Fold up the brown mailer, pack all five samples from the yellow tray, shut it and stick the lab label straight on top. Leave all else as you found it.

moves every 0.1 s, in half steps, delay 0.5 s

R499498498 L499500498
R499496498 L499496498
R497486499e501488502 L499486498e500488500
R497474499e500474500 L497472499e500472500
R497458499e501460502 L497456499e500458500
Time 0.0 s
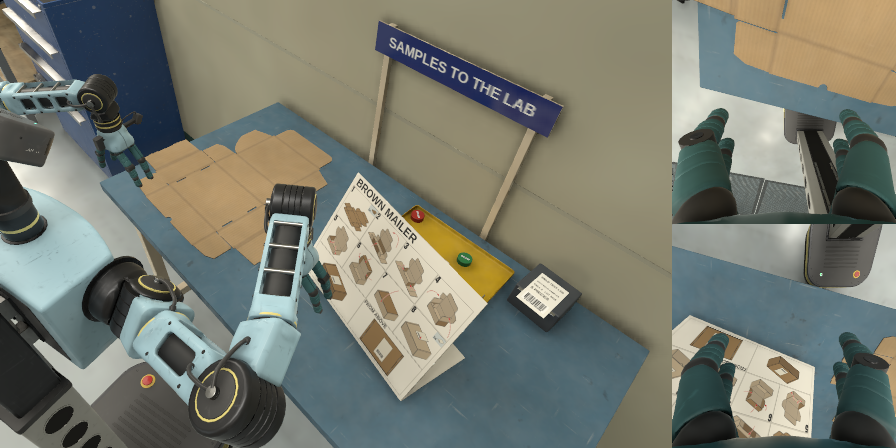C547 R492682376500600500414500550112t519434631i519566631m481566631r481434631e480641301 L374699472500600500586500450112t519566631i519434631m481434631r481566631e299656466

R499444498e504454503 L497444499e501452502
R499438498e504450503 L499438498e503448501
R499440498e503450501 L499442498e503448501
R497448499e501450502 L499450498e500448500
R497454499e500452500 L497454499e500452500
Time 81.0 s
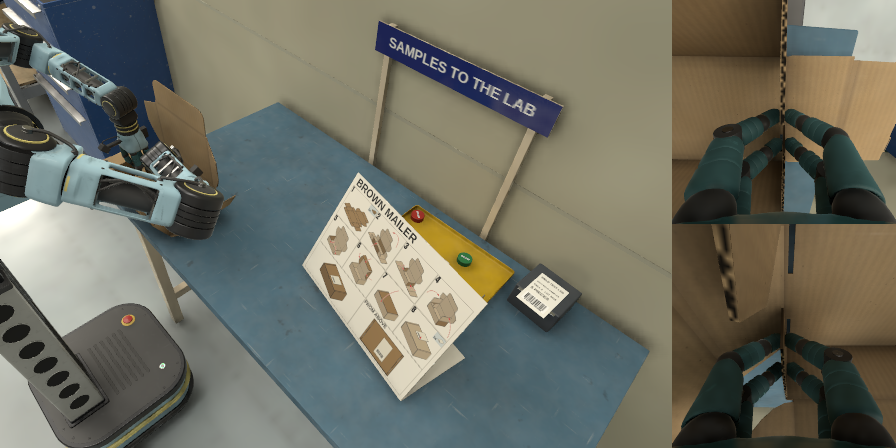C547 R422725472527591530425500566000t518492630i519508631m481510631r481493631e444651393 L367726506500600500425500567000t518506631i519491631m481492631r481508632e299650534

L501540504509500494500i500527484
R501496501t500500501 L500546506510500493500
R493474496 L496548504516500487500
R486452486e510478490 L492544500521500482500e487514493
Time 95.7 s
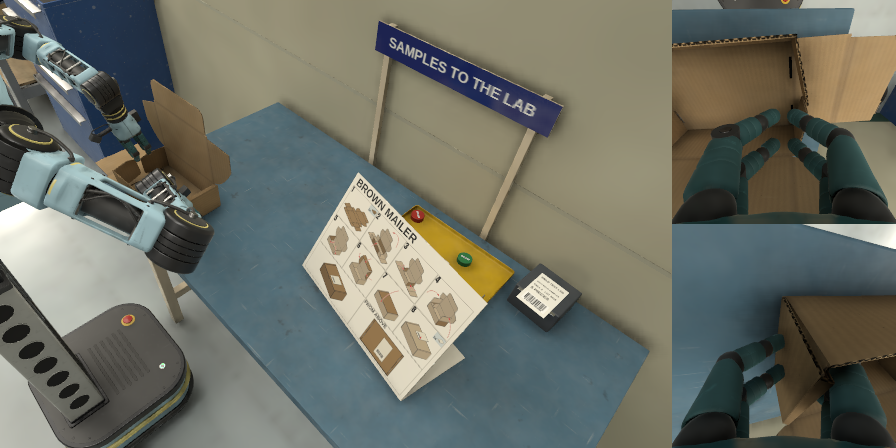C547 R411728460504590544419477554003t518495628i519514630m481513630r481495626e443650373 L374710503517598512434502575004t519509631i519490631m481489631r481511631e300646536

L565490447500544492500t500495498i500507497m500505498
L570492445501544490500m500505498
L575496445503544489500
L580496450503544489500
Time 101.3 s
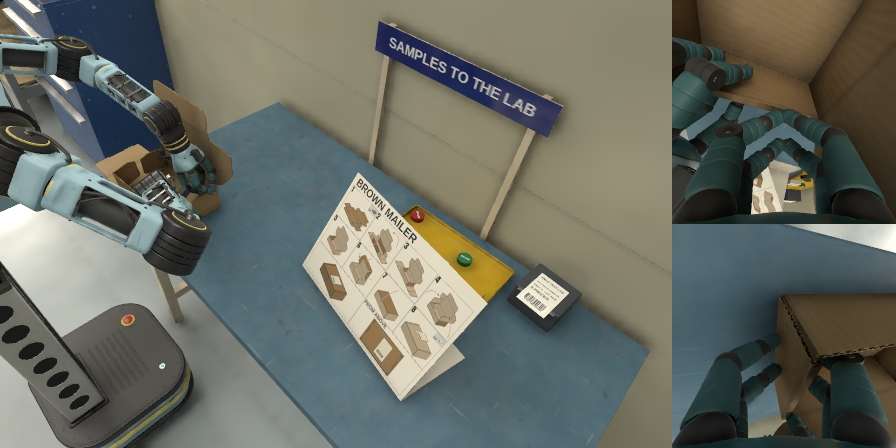C547 R411728459504589545419476554014t519488631i519518631m481517631r481488629e443650373 L424713472537592486534501594000t519505630i519494629m481494630r481505630e340649519

hold
hold
hold
R501502504
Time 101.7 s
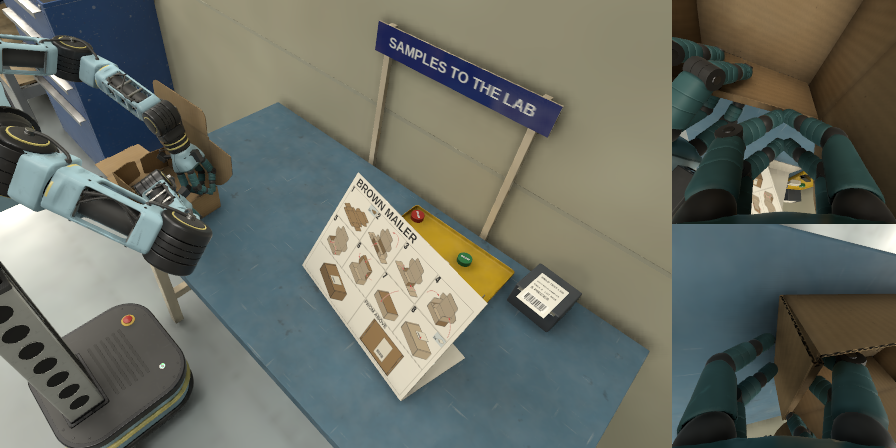C547 R411728459504589545419476554019t519482631i519518631m481518631r481483631e443650373 L424713472537592486534501594000t519505630i519494629m481494630r481505630e340649519

R504504507
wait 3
Rt500498500i500502500m500502500r500498500 L499526507
Rt500497500i500504500m500504500r500496500 L497498508t500483491i500526486m500524485r500476485
L494466511t500480489i500530482m500528481r500472481
L477442525t500492495i500517491m500516490r500484490
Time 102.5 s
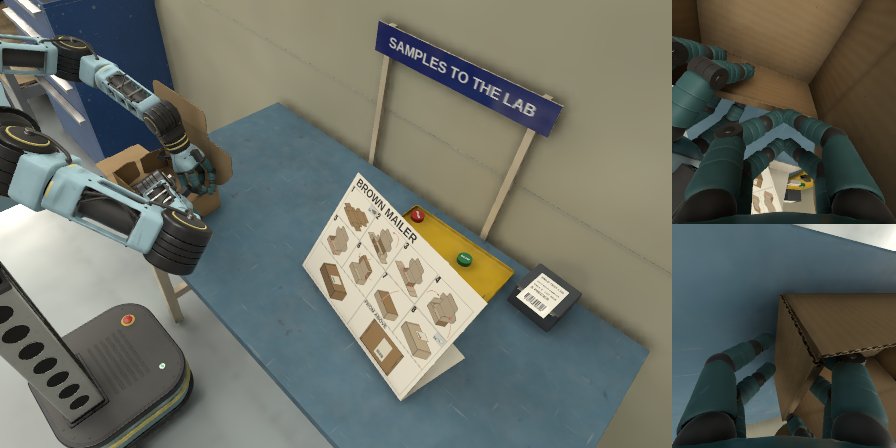C547 R412728460504589545419476554019t519482631i519518631m481518631r481482631e443650373 L424713472537592486534501594000t519505630i519494629m481494630r481505630e340649519

R496498501 L453428535499500499500t500515501i500490500m500489500r500511500
L422446538489492503500t500531501i500470501m500470501r500531501
R493492499t500493500i500506500m500506500r500494500 L402472537479484510500i500467501m500468501r500532501
R497466500t500482500i500518500m500518500r500482500 L394494546470476513500t500520500i500476501r500526501
R499432501t500474500i500526500m500526500r500474500 L391504557469474514500e381500547
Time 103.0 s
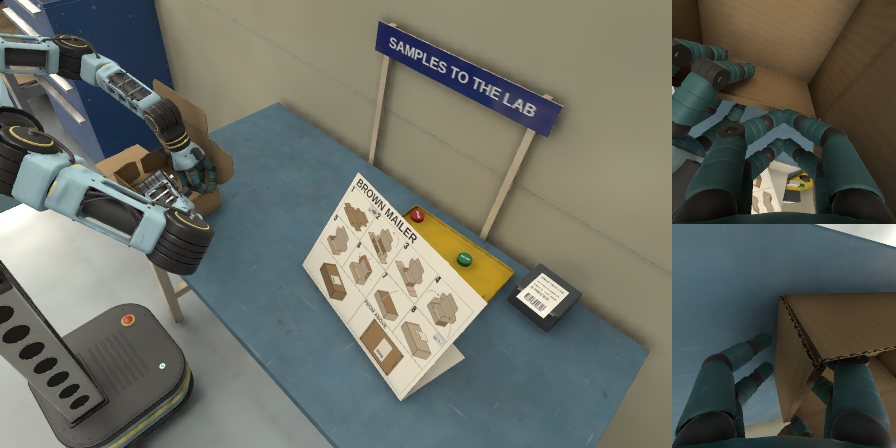C547 R413729460503590544420476554026t519479631i519521631m481521631r481479631e443650373 L424709474536592486534501594000t519505630i519494630m481495630r481505630e339647521

R499406501i500521500m500521500r500479500 L393506569469472511500r500505500e370494541
R494402503497500500500 L396504574469470511500i500498500r500501500
R481424524484502501500e518478550 L399502577469468508500
R467452549470504504500e516500610 L402504580469468508500
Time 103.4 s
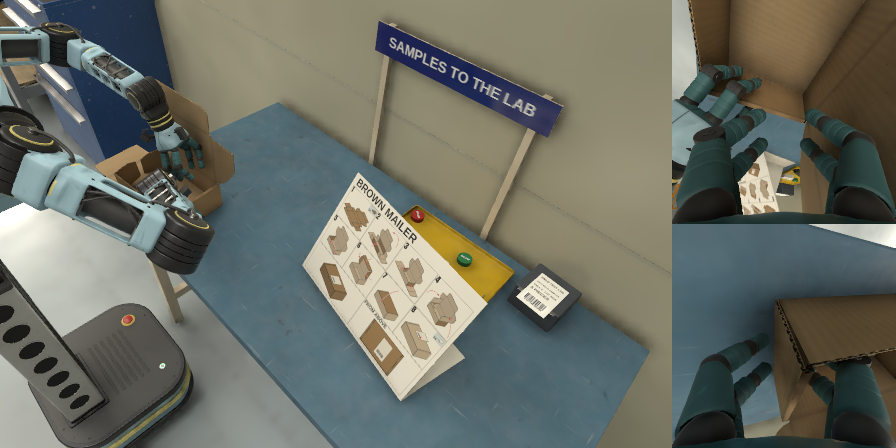C547 R412727460504590544420476554039t519472631i519527631m481527631r481473631e443649373 L410702481535592481526510596052t519534631i519466631m481466631r481534631e325645530

R457474570459506504500e510510656 L403508581470468510500
R453486577456506504500 L406514584470466513500
R450498575453506504500 L410520580472466514500
R450512572456506504500 L413528574473466513500
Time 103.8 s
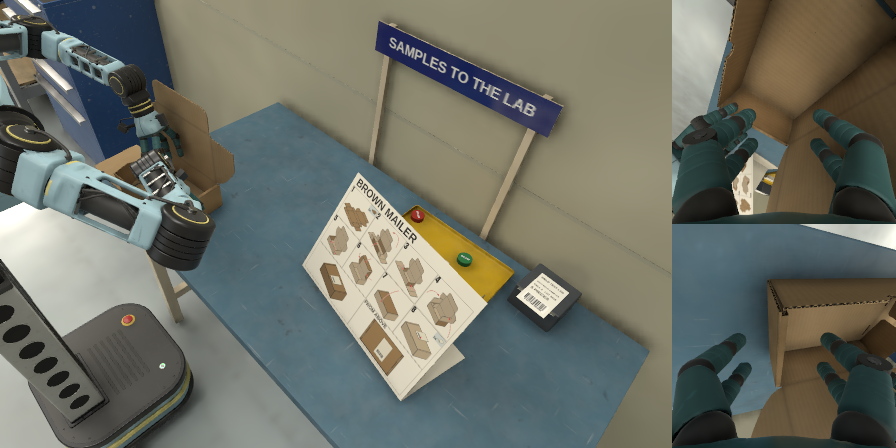C547 R411711461504590543420477555079t519452631i519547631m481547631r481453631e445644373 L392703493534589470508528595059t519538631i519463631m481462631r481539631e303644536

R454538565463506503500 L417536567473466510500
R460564556473504504500 L420542564476466507500
R473594538 L418546562475464505500
R484608521 L413548560476464504500
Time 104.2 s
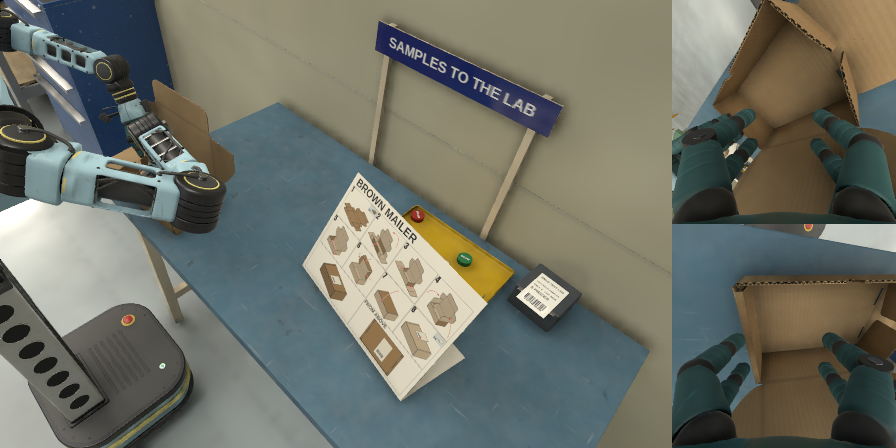C547 R404709473502598519422490562080t519452631i519548631m481548631r481452631e445646399 L377705507535585462488545589059t519538631i519462631m481462631r481539631e283641536

R494584506500500500500 L408548557476462504500
L403546556477462505500
R501514496 L401542556479462507500
L403538553480464508500
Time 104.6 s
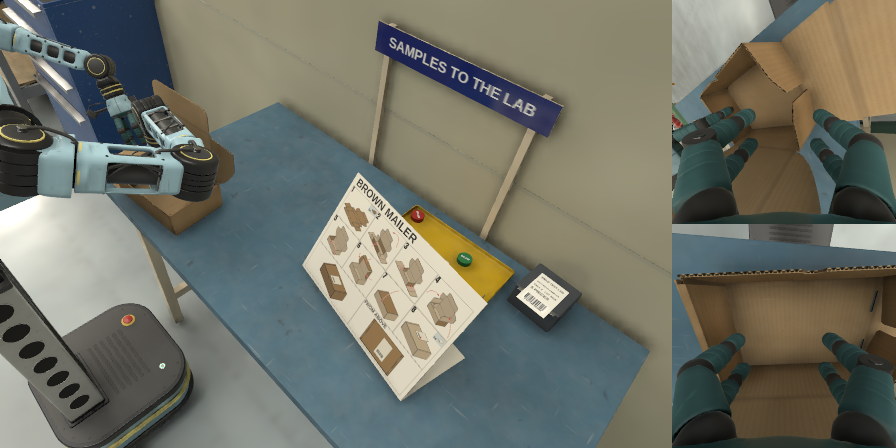C547 R397718483500600500424500565080t519452631i519548631m481548631r481452631e436651418 L363712518540581457468557576059t519538631i519462631m481462631r481539631e270638532

L430526538486474506500
R500504497
R500520497
R500538497 L500500497501500501500
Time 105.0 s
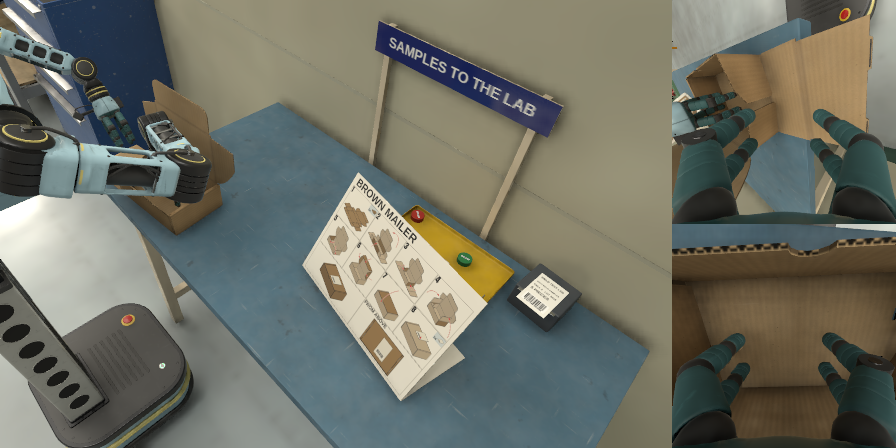C547 R396728484500600499424501565080t519452631i519548631m481548631r481452631e433655420 L347720529548576455452565558059t519538631i519462631m481462631r481539631e262636528

R500540497
R500532497
R500522497501500499500e496502504
R501520496
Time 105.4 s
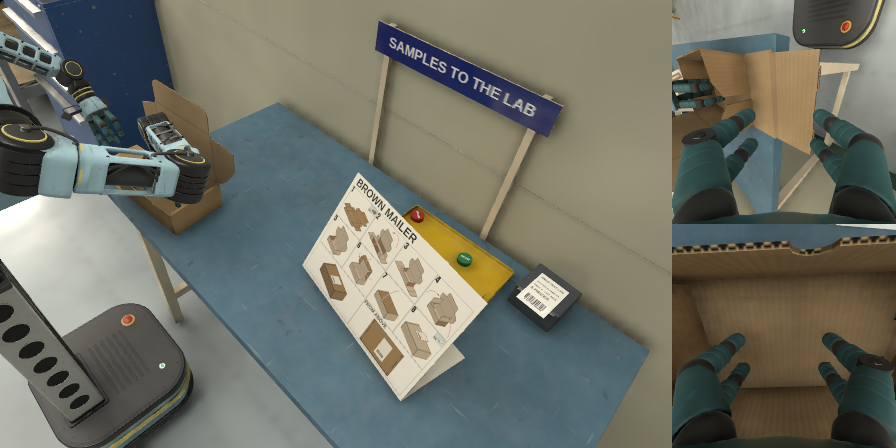C547 R396729484500600499424500565080t519452631i519548631m481548631r481452631e433656420 L338723534551574456444568548059t519538631i519462631m481462631r481539631e259634526

R501522496
hold
hold
Ri500501501m500502501
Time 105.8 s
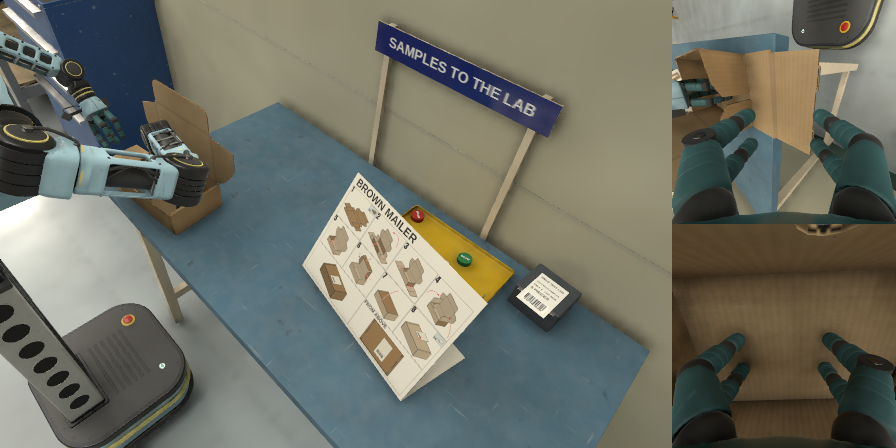C547 R396734484500600500424500565080t519452631i519548631m481547631r481452631e431657420 L338723533551574456444567548059t519538631i519462631m481462631r481539631e259634527

Rt500501501
L503498500
L506498500
Rr500500501
hold
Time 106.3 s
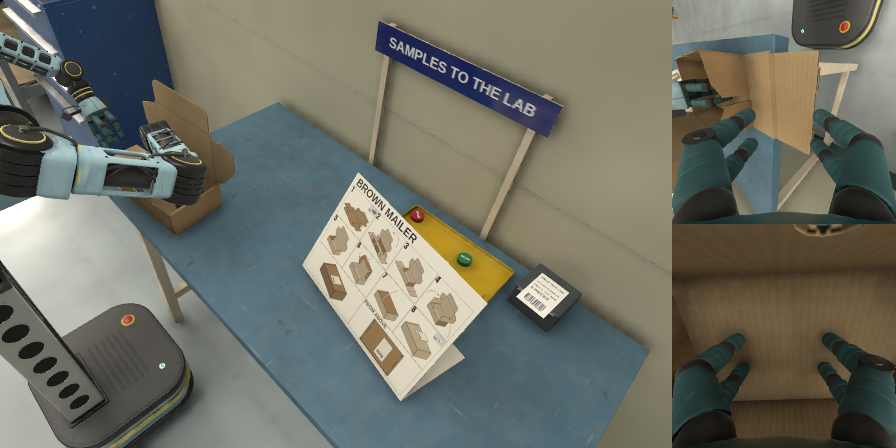C547 R396734484500600500424500565080t519451631i519548631m481547631r481452631e431657420 L338723533551574456444567549059t519538631i519462631m481462631r481539631e259634527

Rm500503501
Rt500502500
R501522496
Ri500502500m500503500 L497502497494500494500
L487510496486498483500
L477516491476496473500
Rm500503500 L475522491472496466500
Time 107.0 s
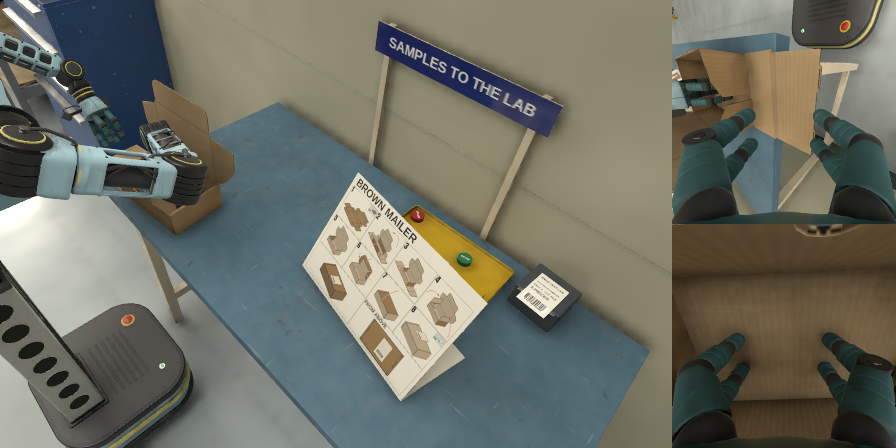C547 R396734484500600500424500565080t519451631i519548631m481547631r481452631e432657420 L339723533551574456444567549059t519538631i519462631m481462631r481539631e259635527

L476524490471496464500
L482528490473496467500
L493532487480496474500
Ri500501501 L510536479
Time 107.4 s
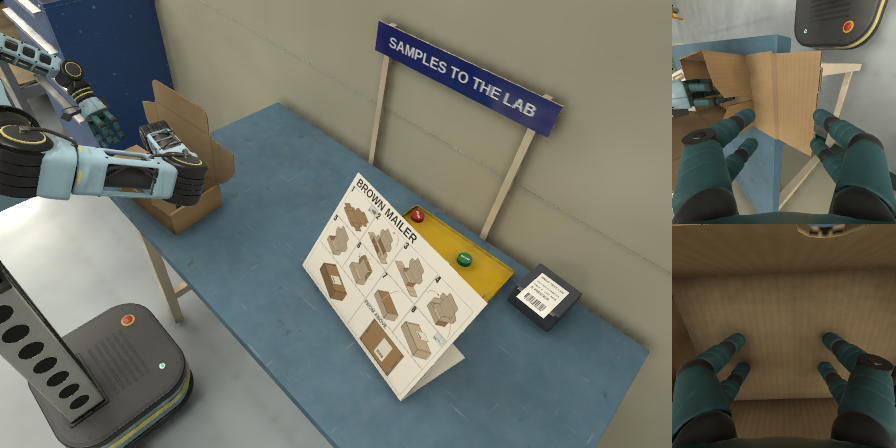C547 R396734484500600501424500565080t519452631i519548631m481548631r481452631e432657420 L337723533555569453447572545059t519538631i519462631m481462631r481539631e259636526

L530534471e511540489
Rm500504500 L547520462e503534486
Rt500502501 L548500461e493518487
L538472471e483496491
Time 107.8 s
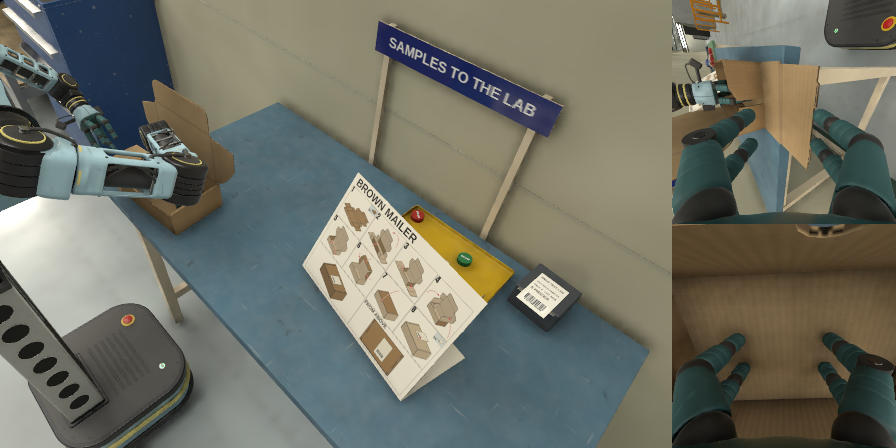C547 R396734484500600501424500565080t519452631i519548631m481548631r481452631e432657420 L334727531568548445463588531060t519538631i519462631m481462631r481539631e262644526

L530444479
L527422482503498503500
L533410476503500506500
L538406471
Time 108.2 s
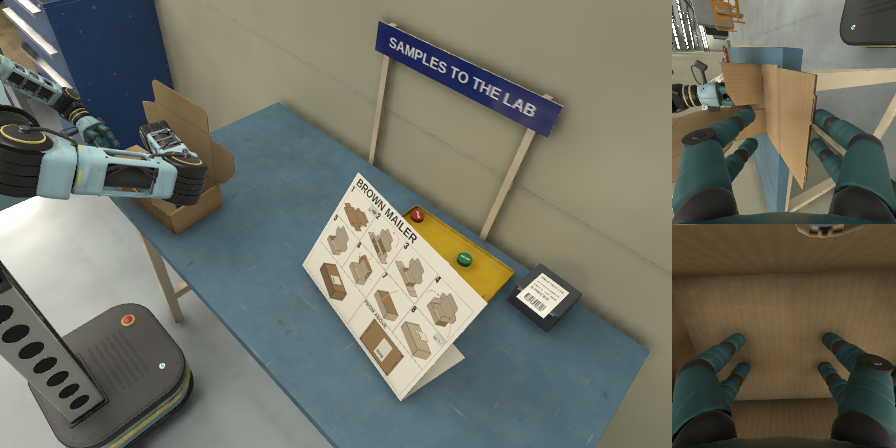C547 R396734484500600500424500565080t519452631i519548631m481548631r481452631e432657420 L339732526570544443466590528060t519538631i519462631m481462631r481539631e264650524

Ri500502500 L546410464r500499500
L551418458500500500500
L560426452r500498500
Rt500502500m500504499 L568438447t500498500
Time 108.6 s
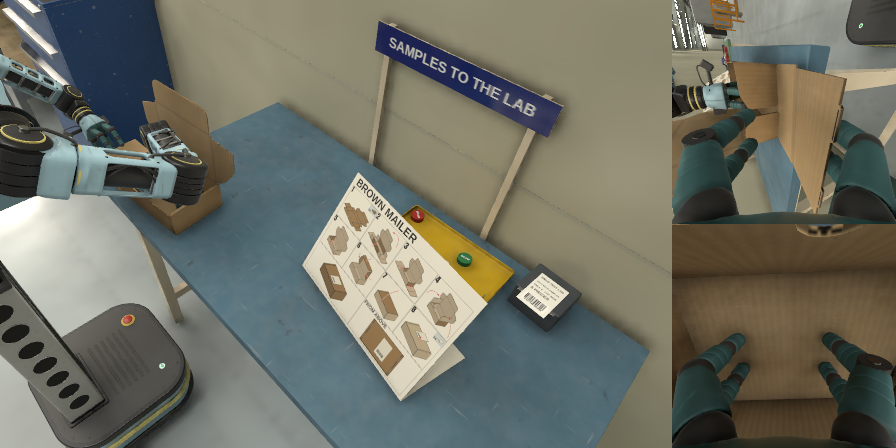C547 R396734484500600500424500565080t519452631i519548631m481548631r481452631e431657420 L344723522570545445465589529060t519538631i519462631m481462631r481539631e259643524

Rr500499499 L575450443
L578464440r500498499
Rm500502500r500499500 L581478437t500498499
Rm500498501 L583494436r500498500
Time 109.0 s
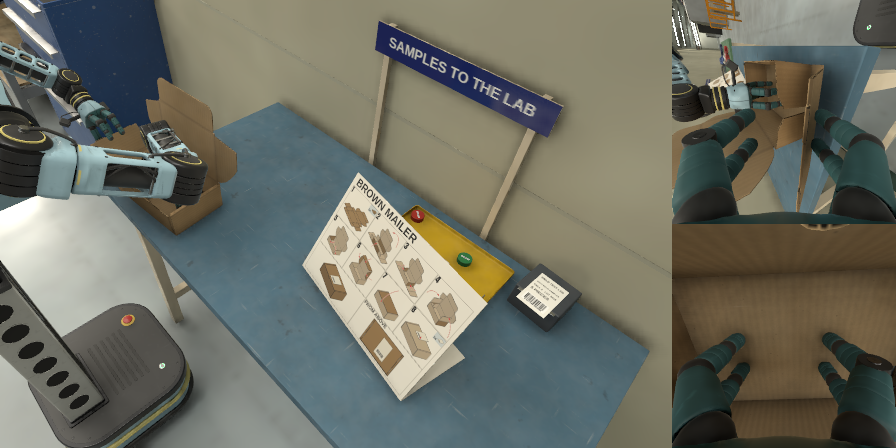C547 R396734484500600500424500565080t519452631i519548631m481548631r481452631e431657420 L351708516569548445463588530061t519539631i519462631m481462631r481539631e257635524

L571504444
Rm500497501 L546504464
Ri500502501m500496501 L504502493t500489500i500511500m500511500r500488500
Rm500496500 L455496531t500488501i500512500m500512500r500488500
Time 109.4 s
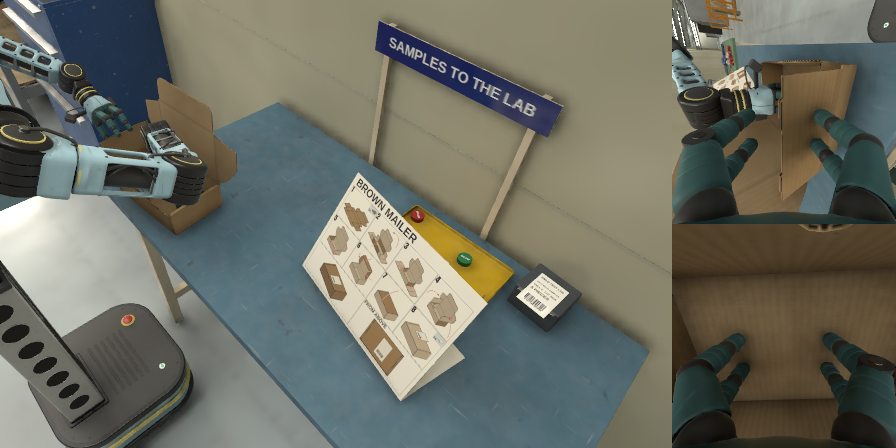C547 R396734484500600500424500565080t519452631i519548631m481551630r481452631e431657421 L363700506569547445463588530060t519538631i519462631m481462631r481538631e260639526

Rt500503501m500495500r500500501 L416502560t500488501i500512500m500512500r500488500
L396516577t500496500i500511499m500511500r500490500
L392532581t500495500i500506500m500505500r500496500
Rm500497501 L392544581499500499500i500505500m500505500r500496500
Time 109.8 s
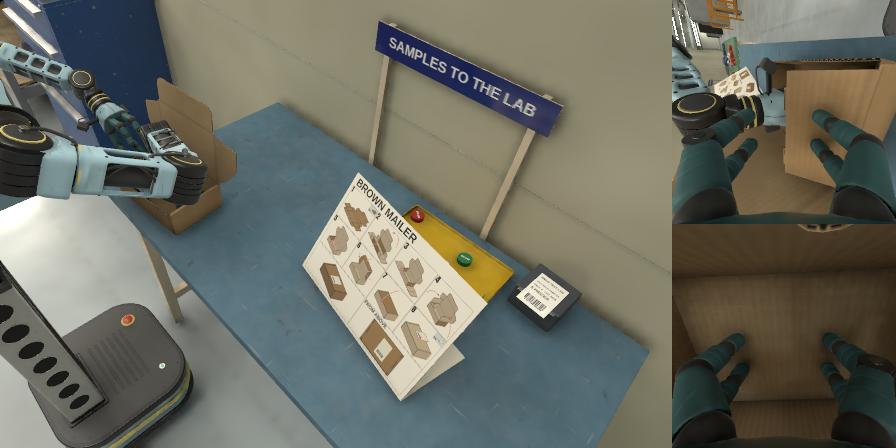C547 R396734484500600500424500565080t519451631i519548631m481551631r481452631e431657420 L374700498569547445463588530058t519536630i519463631m481462631r481537631e265645527

L392550578497500497500t500495499i500506498m500506498r500494498
Ri500503501 L391550577496500496500t500494498i500510497m500510497r500490497
L391554571497500494500t500493498i500510497m500510497r500489497
L396562563496500493500t500502501i500497501m500498501r500502501
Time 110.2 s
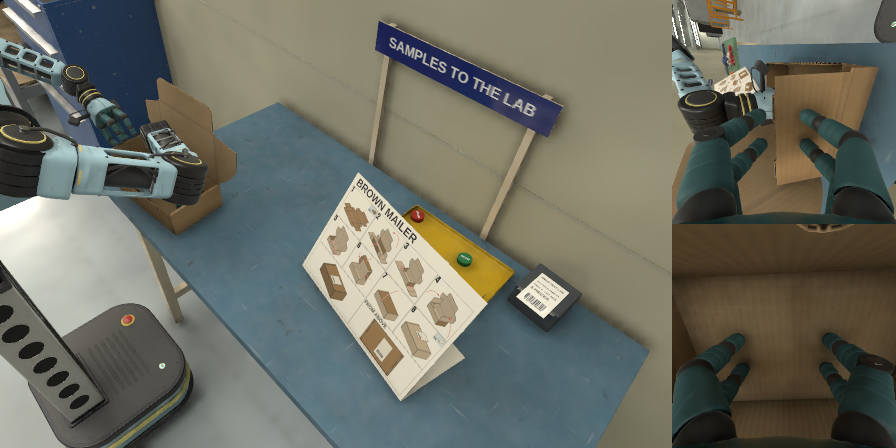C547 R396734484500600500424500565080t519452631i519548631m481548631r481452631e431657421 L360701507569547445463588529031t519524631i519477631m481476631r481523631e257636524

L418580545496500493500e514548500
L455602519496502496500e528582497
Rt500503500 L489602500i500497501m500497501r500503501e530584493
L503570492500500500500e520560492
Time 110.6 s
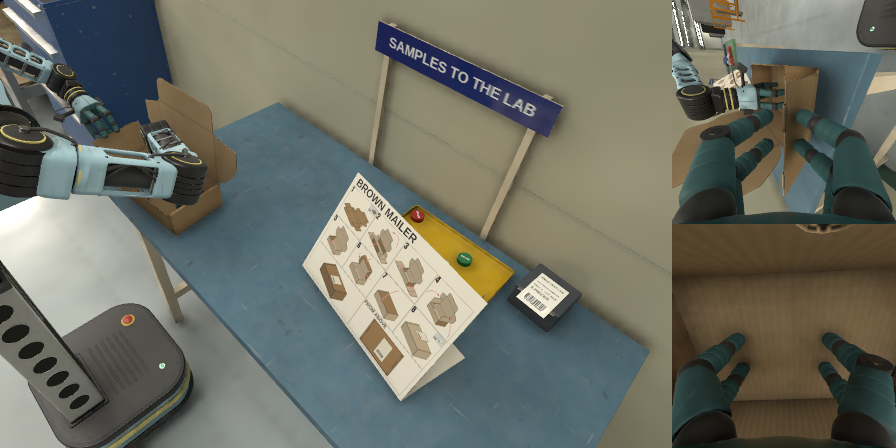C547 R396734484500600500424500565080t519452631i519548631m481548631r481452631e431657420 L342709521570545444465589528017t519517630i519485629m481484629r481516629e254633523

L503534494r500501501
hold
hold
Ri500503500
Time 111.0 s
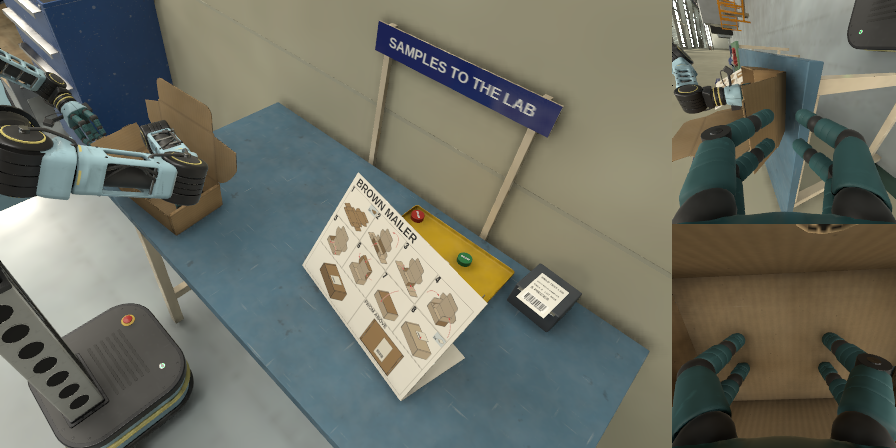C547 R396734484500600500424500565080t519452631i519548631m481548631r481452631e432657420 L329723527571540443469591525023t519520631i519481630m481481630r481519630e258644523

Rt500503501
hold
L501500501
Rr500501500
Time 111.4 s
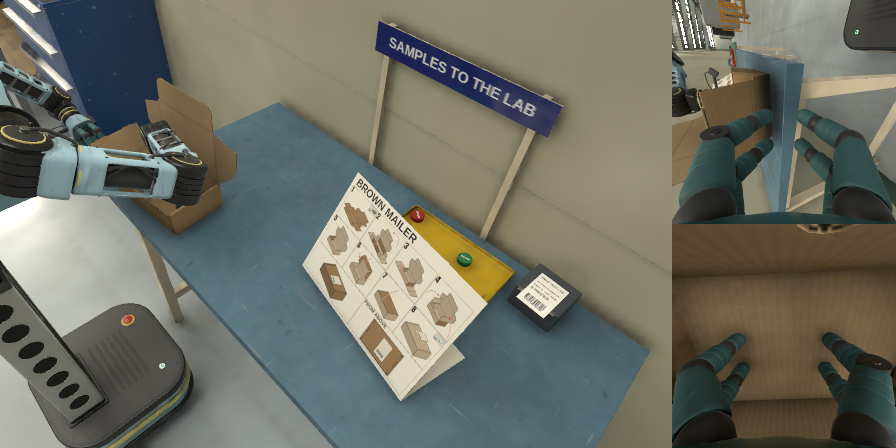C547 R396734484500600500424500565080t519452631i519548631m481548631r481452631e432657420 L330729527572540443469591525024t519520631i519480631m481480631r481520631e259647522

L501500501
hold
Rm500497500
hold
Ri500503500 L504500499
L524500482
L551500461500502500500t500501500i500499500m500498500r500501500e499516490
Rt500502500 L571492447e497522486
L575482443t500503500i500497500m500497500r500503500e496516487
L573466445501500501500
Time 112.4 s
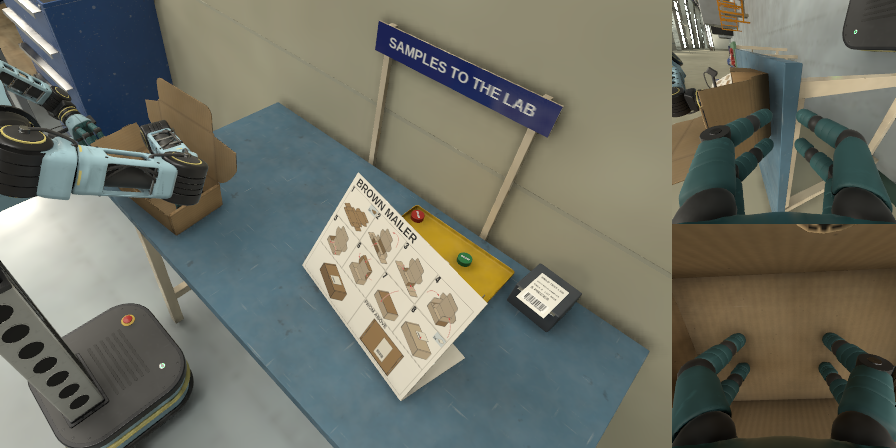C547 R396734484500600500424500565080t519452631i519548631m481548631r481452631e431657420 L329729527572541443468591525024t519520631i519480631m481480631r481520631e259647522

Rr500500501 L568452447t500504500i500495500m500496500r500504500
L564442451504500504500
Rm500497501 L560438452507500510500t500504500i500495500m500495500r500505500
L557444455513500516500t500503500i500495500
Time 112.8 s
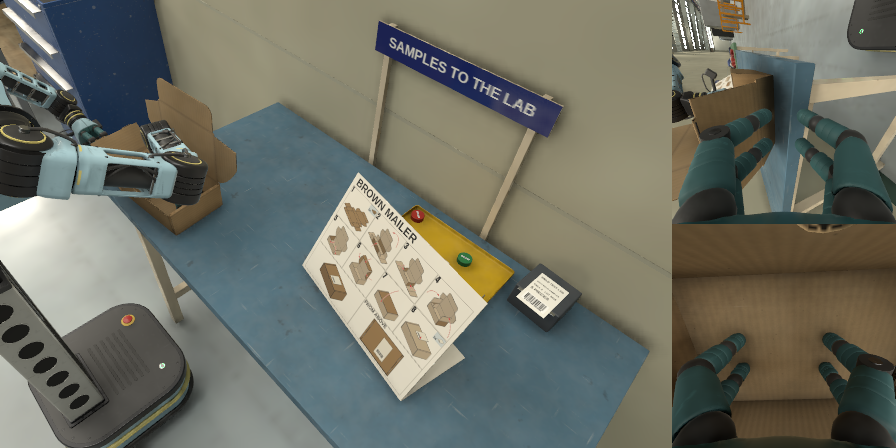C547 R396734484500600500424500565080t519452631i519548631m481548631r481452631e431657420 L339728519571541442469591526026t519522631i519479631m481479631r481521631e259650520

Ri500504501 L555452457515500521500
Rt500502501 L551468458520500526500i500496501m500497501
L550478462521500527500m500498501
L537488475517500520500
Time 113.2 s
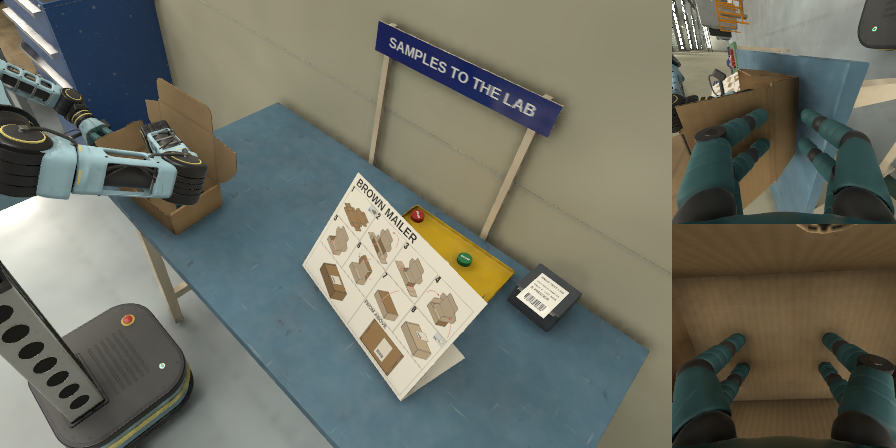C547 R396734484500600500424500565080t519452631i519548631m481548631r481452631e431657420 L350720511570544443466590528035t519526631i519475631m481475631r481525631e258646521

hold
L509500494504500504500i500499500
Ri500504500 Lm500499500
Rr500501500
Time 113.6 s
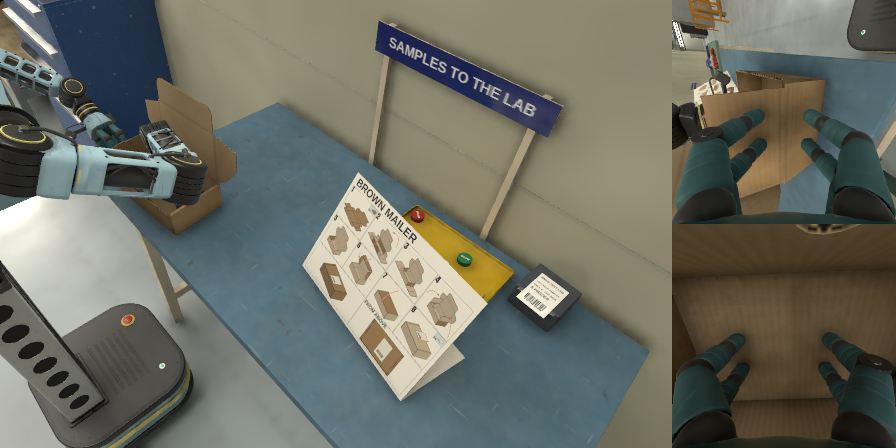C547 R396734484500600500424500565080t519452631i519548631m481548631r481452631e431657420 L358714503562559449454581537040t519528631i519471631m481472631r481528631e259642524

hold
Rt500502500 L503502497
L513508490506500509500
L521518482513498516500i500500499
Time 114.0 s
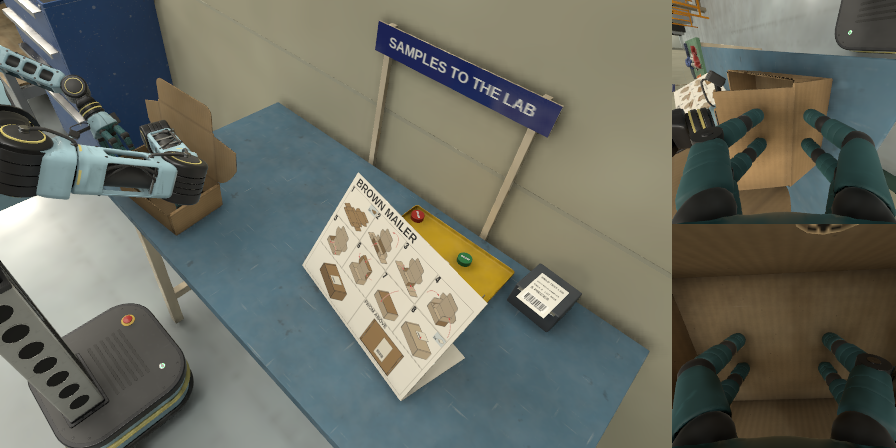C547 R396734484500600500424500565080t519452631i519548631m481548631r481452631e431657420 L361713502560564452450577541041t519528631i519471631m481472631r481528631e260643525

L524522479518498524500
L518524485521500527500i500501500
L511528492517500520500
L509538497
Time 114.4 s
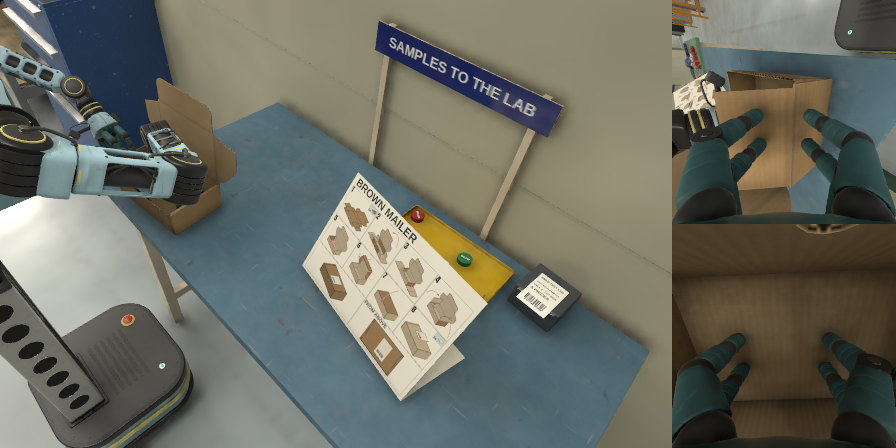C547 R396734484500600500424500565080t519452631i519548631m481548631r481452631e431657420 L361713502559565452450576541041t519528631i519471631m481472631r481528631e261643525

Ri500504500 L503544500499500499500
L499546501492500491500
L499536501499500499500i500502500m500501500
Ri500504500 L500528500511500514500m500503500
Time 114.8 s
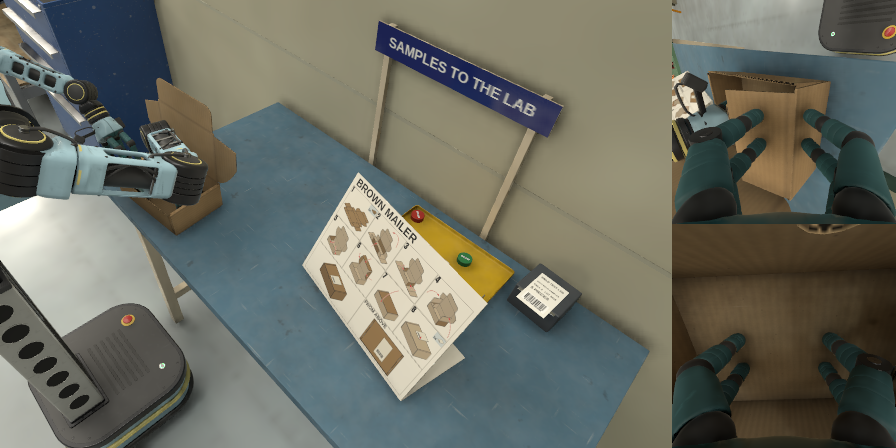C547 R396734484500600500424500565080t519452631i519548631m481548631r481452631e431657420 L364717499550576459441564548040t519528631i519471631m481471631r481528631e266647526

Rt500501501 L504516499522500528500i500505500m500504500
L504510499528500534500i500502500m500502500r500499500e538514513
L501510501531498531500t500494499i500509498m500509498r500491498
L501512501535496527500t500488496i500519495m500519495r500481494
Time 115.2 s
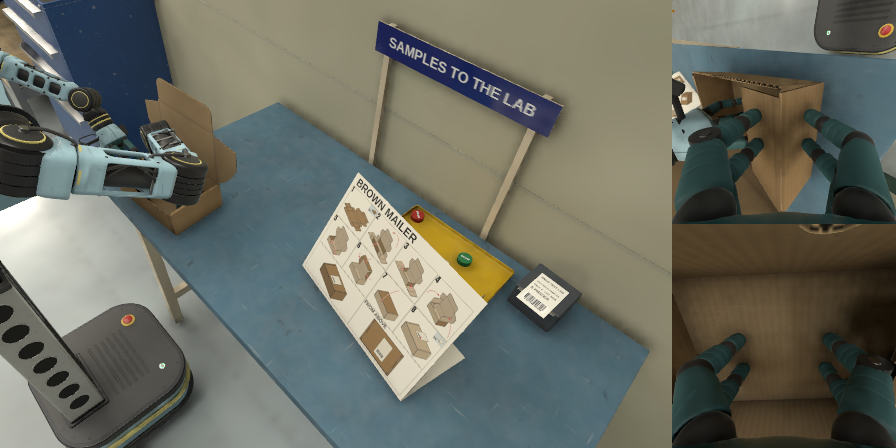C547 R396734484500600500424500565080t519452631i519548631m481548631r481452631e431657420 L364723499552575458442567547043t519528631i519469631m481468631r481528631e266650525

L500514503539494523500t500481494i500530490m500529490r500471489
L500514503539494520500t500482493i500530488m500530488r500472487
L503508503541494516500t500494498i500512496m500512496r500486494
L501510504541496510500t500497500i500508498m500508498r500489496
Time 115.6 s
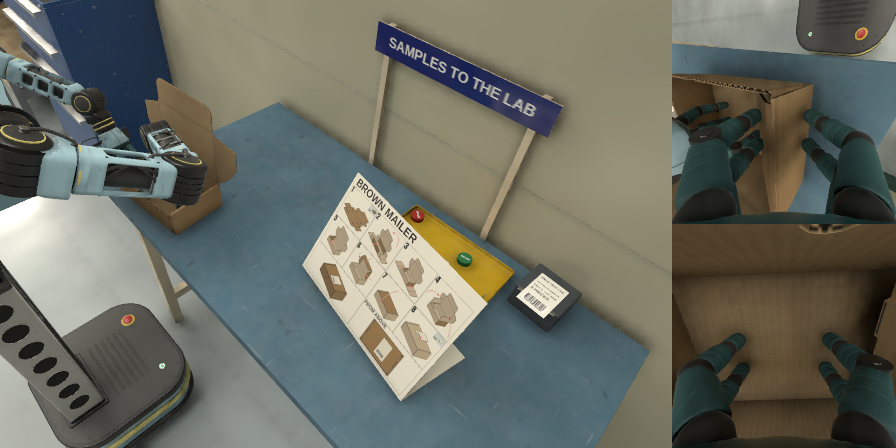C547 R396734484500600500424500565080t519452631i519548631m481548631r481452631e431657421 L364726499539587469433550555041t519527631i519470631m481470631r481526631e272653527

L501510504544496505500
L500510506545494500500t500495499i500513496m500512496r500486494
L500510506544494499500t500487494i500526488m500524488r500475486
Rt500499500 L501510507542494497500t500487493i500528486m500526487r500474485
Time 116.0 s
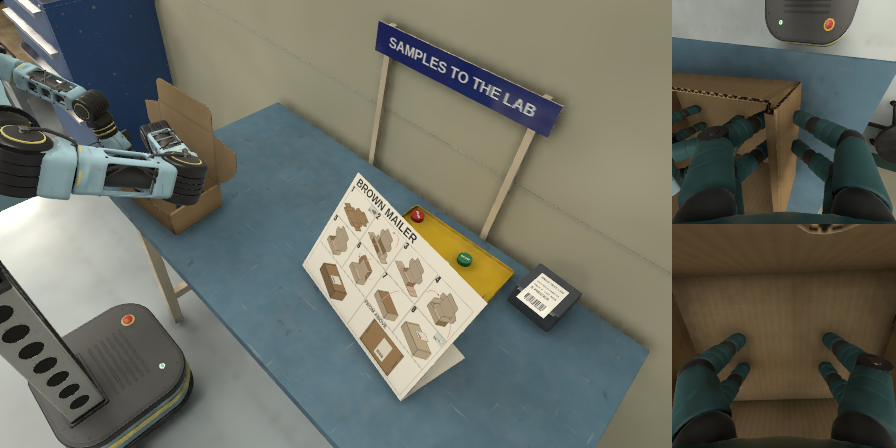C547 R396734484500600500424500565080t519452631i519548631m481548631r481452631e431657421 L364727499528595490426529561016t519515627i519483627m481483628r481515628e277657527

L501510507533496499500i500528486r500474484
Rt500499500m500496500r500499500 Lt500487494i500527488r500473484
Lr500472483
Li500526490m500523488
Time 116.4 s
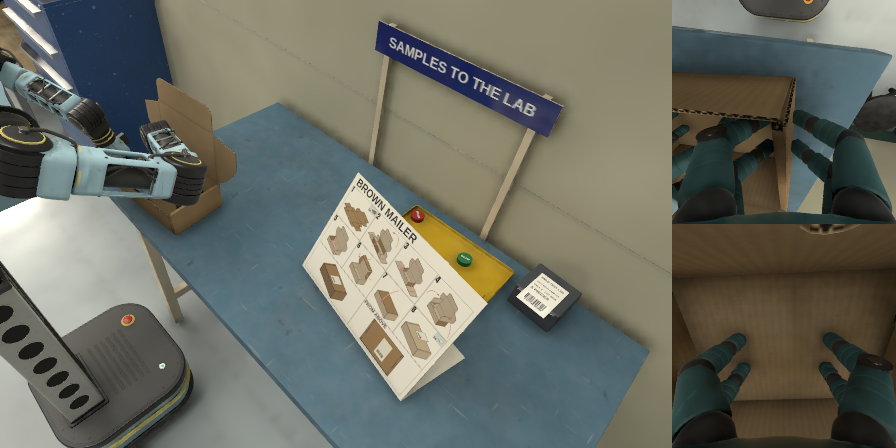C547 R396734484500600500424500565080t519453631i519549631m481549631r481453631e431657421 L364727499527595514424512564017t519514628i519481628m481483628r481514628e281662525

hold
Ri500503499
hold
hold
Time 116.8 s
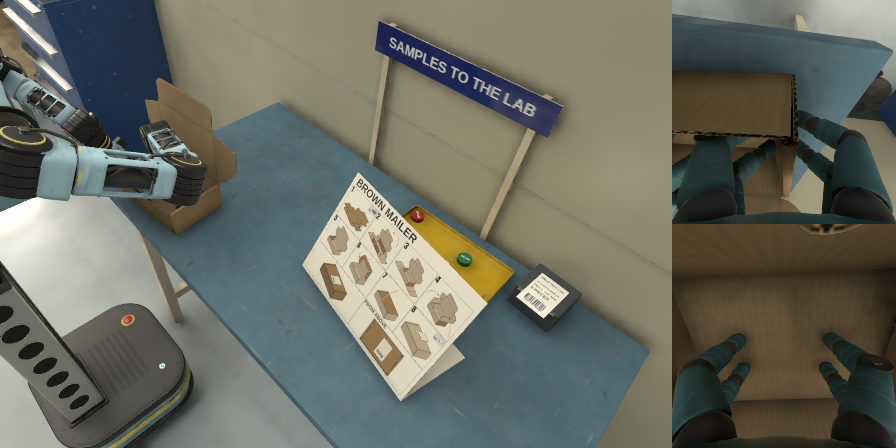C547 R396734484500600500424500565080t519453631i519549631m481548631r481452631e431657421 L364727499527593525423505564016t519515627i519483626m481485628r481515629e283665523

Rt500498500i500502500r500499501 L498508513499506490500
R501516496t500505501i500495501m500492501r500505501 L497508514492510483500
R501496496t500505500i500493501m500493501r500505500 L496508516485514476500
R500474497501498501500 L496506516483514474500
R494454508506484503500t500505500r500504500 L497506511489510480500t499488495i500528488m500525486r500472482
R489442517511470503500t500505500i500495500m500495500r500505500
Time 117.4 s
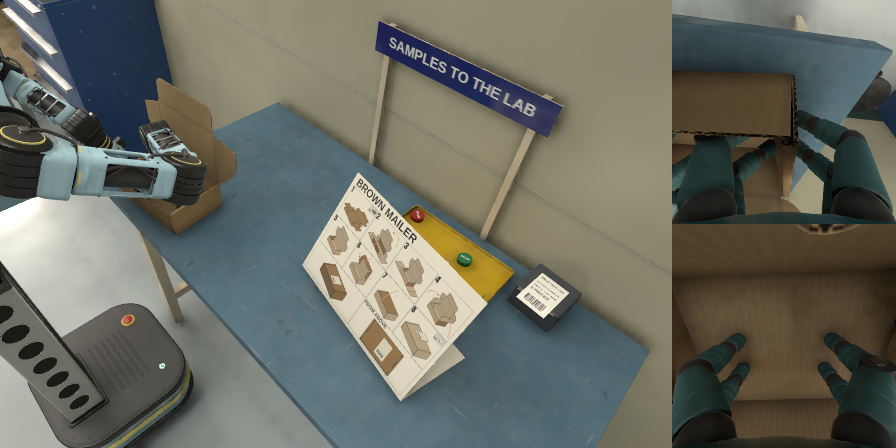C547 R396734484501600500424501565081t519452631i519550630m481547630r481452631e431657421 L364727499528593524423507564016t519515627i519482626m481485628r481515629e283665523

R484444521513460504500t500505500i500495500m500495500r500505500 Lt499489497i500529487m500526485r500474484
R484446521516456504500t500505500i500495500m500495500r500505500
R484448524516454504500t500505500i500495500m500495500r500505500
R483446528517454503500t500505500i500495500m500495500r500505500
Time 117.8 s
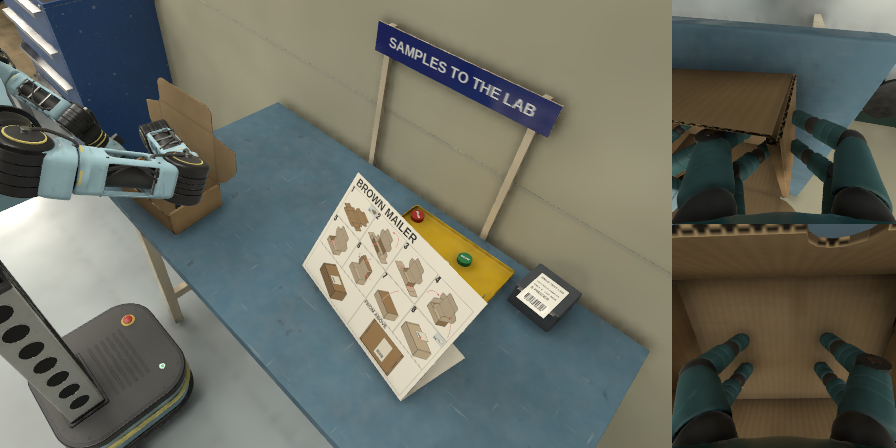C547 R396731485500600501423500564071t518457631i519544631m481541631r481456631e433656420 L364727501542590512430523568016t519513626i519481628m481484629r481513628e274658525

R480446534517454500500t500505500i500495500m500495500r500505500
R476448538517454500500t500505500i500495500m500495500r500505500
R471452542516454499500t500505500i500495500m500495500r500505500 Lt500490496i500529486m500527484
R469456545516454499500t500505500i500495500m500495500r500505500
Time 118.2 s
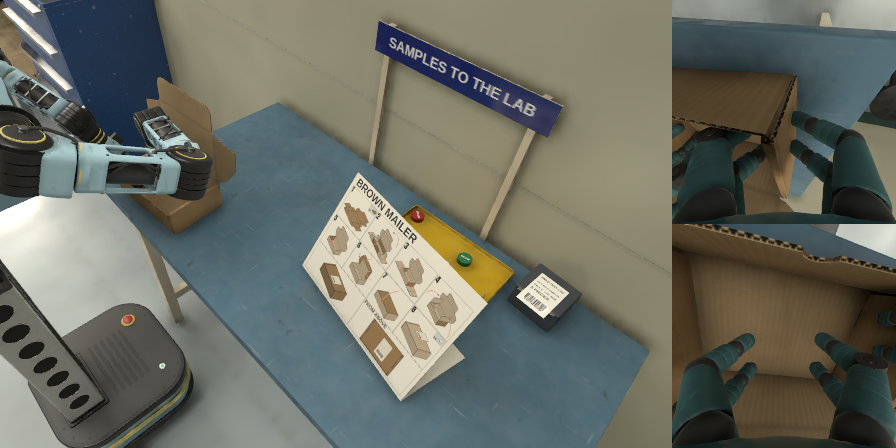C547 R393721489497600509410493542059t518463631i519539631m481536631r481462631e435652420 L364727501543590511431525568016t518513626i519481628m481484629r481513628e273657525

R471458545516454499500t500505500i500495500m500495500r500505500
R474460542516454499500t500505500i500495500m500494500r500505500
R477458542516454499500t500505500i500495500m500494500r500505500
R476460541516454499500t500505500i500495500m500494500r500505500
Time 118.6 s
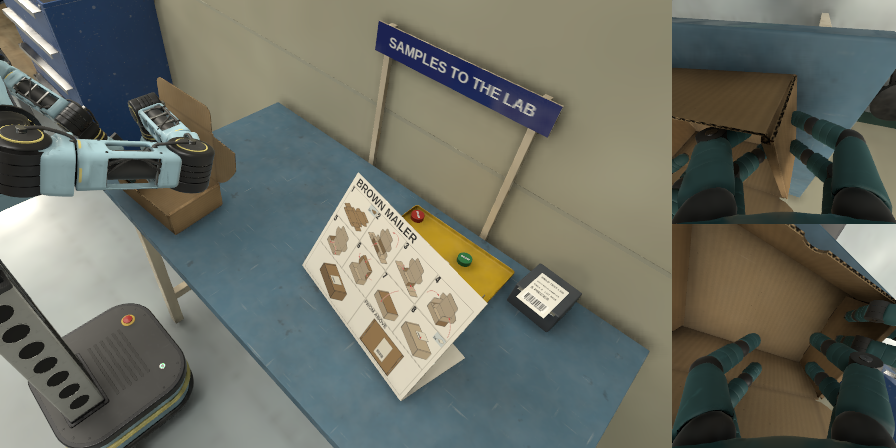C547 R390712495493598517402490515047t518470631i519533631m481531631r481467631e435648422 L364727501543590511431525568016t518513626i519481628m481484629r481513628e273657525

R470468544517454497500t500505500i500494500m500494500r500506500
R463486548520456497500t500505500i500494500m500494500r500506500e480492528
R449520553521456496500t500505500i500494500m500494500r500506500e467504535
R443546553521460496500t500505500i500494500m500494500r500506500e457520536
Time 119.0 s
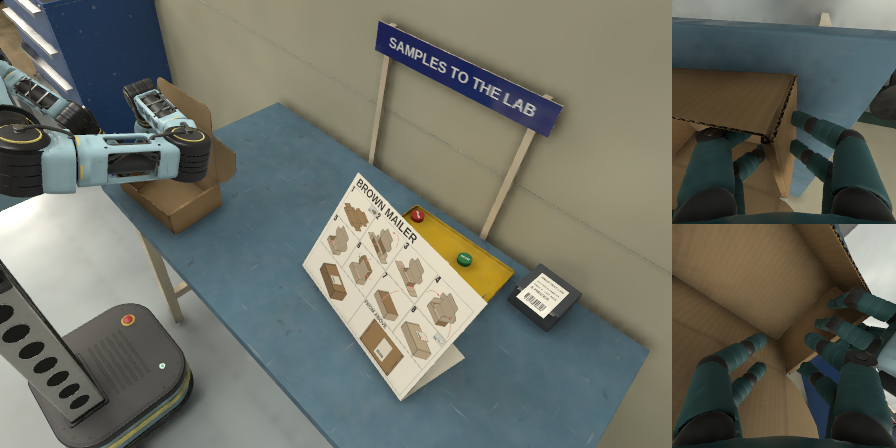C547 R385705503488597523401491487036t518476631i519528631m481524631r481473631e434645427 L364727501543590511431525568016t519513626i519481628m481484629r481513628e273657525

R454544539516472496500t500505500i500494500m500494500r500506500
R476526518t500505500i500494500m500494500r500506500
Rt500505500i500494500m500494500r500506500 Lt500491498i500530486m500527483
R500502497503500500500t500505500i500494500m500494500r500506500
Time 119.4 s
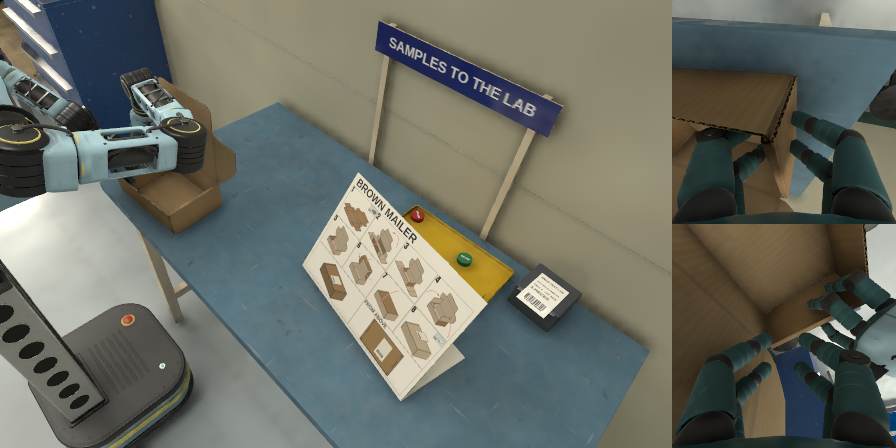C547 R379702511483594529408495461023t518482631i519521631m481518631r481479631e430643432 L364727501543590511431525568016t519513626i519481628m481484629r481513628e273657525

Rt500505500i500494500m500494500r500506500
Rt500505500i500494500m500495500r500506500
Rt500505500i500494500r500506500
Rt500501500i500498499m500497499r500502499
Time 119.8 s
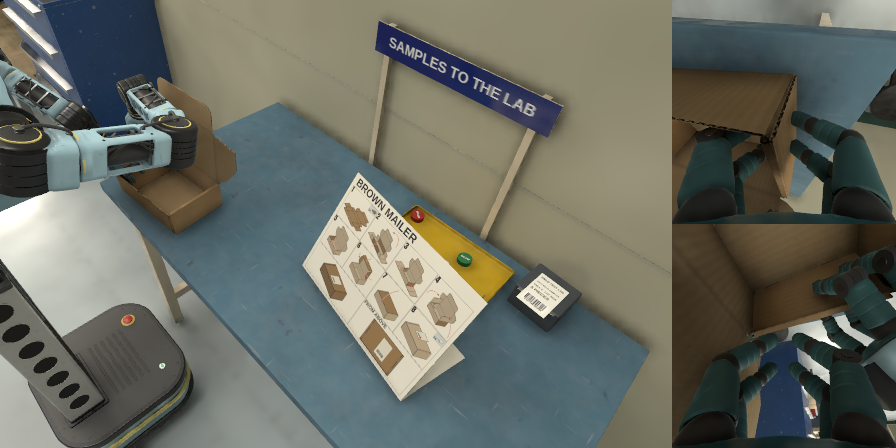C547 R373708517481593533414500449010t518488631i519514631m481511631r481486631e426646435 L364727501543590511431525568016t519513626i519481628m481484629r481513628e273657525

Rt500511494i500483491m500482490r500517491
Rt500507497i500490495m500489495r500510495
Rt500507497i500488495m500488494r500512495
R499500496t500503499i500495498m500494498r500506498
